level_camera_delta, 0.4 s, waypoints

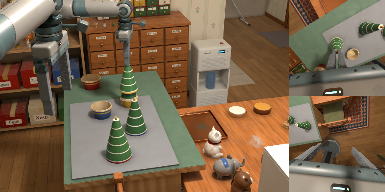R -240 467 886, 0 100 0, -14 0 -99, 128. L -102 704 1683, 0 100 0, -14 0 -99, 9. Base. Camera 947, -1 47 88, 100 3 0

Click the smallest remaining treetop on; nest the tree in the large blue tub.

R499500499500500500500 L498556500500500499491 B500500500
